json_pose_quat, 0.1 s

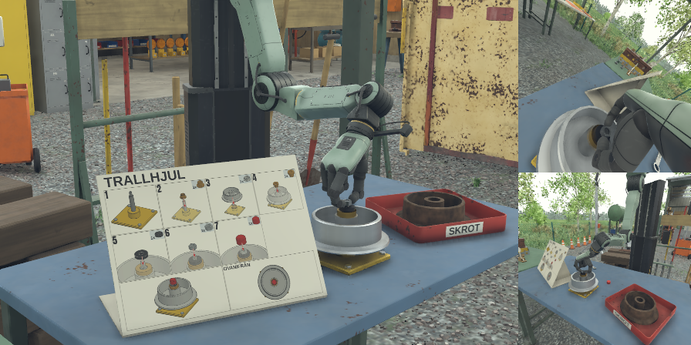R 588 100 126, 1 -3 -100, 53 -85 3, 13, tips 22 34 128, 24 78 130, 8 54 76, -14 51 67. Base. Camera 2029 -529 614, -93 27 -25, 28 96 0
{"arm": {"position": [0.588, 0.100, 0.126], "rotation": [0.014, 0.962, 0.274, 0.001], "gripper": 0.013, "thumb": [0.022, 0.034, 0.128], "index": [0.024, 0.078, 0.130], "middle": [0.008, 0.054, 0.076], "ring": [-0.014, 0.051, 0.067]}, "base": [0.000, 0.000, 0.000]}

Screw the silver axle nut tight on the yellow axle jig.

{"arm": {"position": [0.589, 0.098, 0.126], "rotation": [0.018, 0.907, 0.421, 0.008], "index": [0.024, 0.079, 0.130], "middle": [0.008, 0.052, 0.084], "ring": [-0.014, 0.049, 0.074]}}
